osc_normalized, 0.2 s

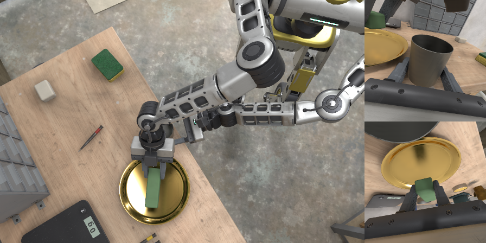R 583 -345 78, 60 14 -79, -16 99 5, 36. L 450 -356 19, 45 -88 -18, -89 -46 0, 67. Camera 622 -261 1016, -22 -4 -98, -23 97 1

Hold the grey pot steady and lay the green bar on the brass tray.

[0.020, 0.005, -0.101, -0.046, -0.032, 0.044, 0.46, 0.000, 0.000, 0.000, 0.000, 0.000, 0.000, -0.11]
